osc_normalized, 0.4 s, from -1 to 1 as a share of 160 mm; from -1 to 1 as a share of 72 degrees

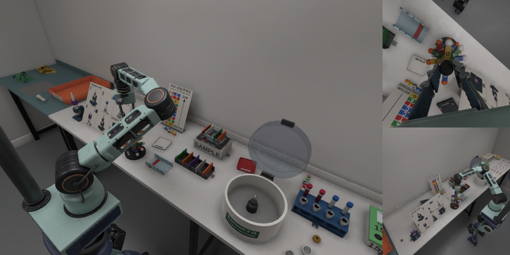R 434 229 1054, 1 0 -100, -79 61 0, 30. Base. Camera -128 -575 1687, 66 47 -58, 59 -81 2

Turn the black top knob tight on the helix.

[-0.001, 0.001, -0.006, 0.001, 0.000, -0.470, 0.68, 0.000, 0.000, 0.000]
